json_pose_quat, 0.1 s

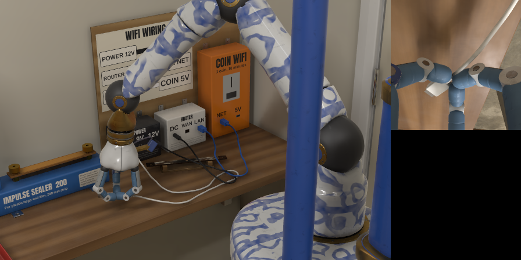R 417 326 41, 4 11 -99, -97 24 -1, 4, tips 0 -14 132, 3 3 131, -10 7 131. Base. Camera -832 681 790, 83 -37 -41, -41 -91 -2
{"arm": {"position": [0.417, 0.326, 0.041], "rotation": [0.048, -0.616, 0.785, 0.031], "gripper": 0.004, "thumb": [0.000, -0.014, 0.132], "index": [0.003, 0.003, 0.131], "middle": [-0.010, 0.007, 0.131]}, "base": [0.000, 0.000, 0.000]}

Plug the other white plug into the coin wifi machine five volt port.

{"arm": {"position": [0.418, 0.286, 0.087], "rotation": [0.055, -0.581, 0.812, 0.020], "gripper": 0.000, "thumb": [0.000, -0.009, 0.129], "index": [-0.002, -0.001, 0.127], "middle": [-0.005, 0.003, 0.128]}}
